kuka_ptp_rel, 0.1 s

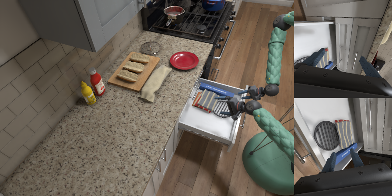R joints 45 32 -119 107 -19 -82 29, 477 -77 195, 76 0 -65, 65 0 76, 44. L joints -10 37 -31 118 -15 -42 135, 594 212 341, 83 -14 -53, 51 -17 84, 110. Torso joints 869. Base. Camera 567 1069 1366, 37 -53 -76, -87 -49 -8

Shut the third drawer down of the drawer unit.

R: PTP_REL {A1 -0.75, A2 -0.45, A3 -0.20, A4 0.34, A5 -1.04, A6 -1.15, A7 -0.12}
L: PTP_REL {A1 -0.64, A2 1.14, A3 1.27, A4 1.06, A5 0.64, A6 -0.34, A7 0.07}
